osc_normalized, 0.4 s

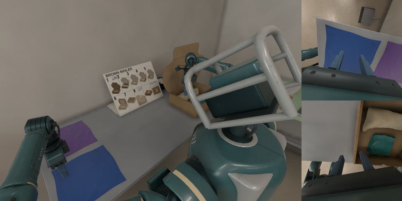R 433 -337 175, -1 -1 -100, 28 -96 0, 46. L 446 410 111, -1 -1 -100, 100 -2 0, 46. Base. Camera -52 391 624, 65 -56 -52, -66 -75 -2

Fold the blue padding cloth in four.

[-0.063, 0.536, -0.068, 0.000, -0.004, 0.417, 0.16, 0.004, 0.041, -0.038, 0.000, 0.001, -0.015, 0.17, 0.000, 0.000, 0.000]
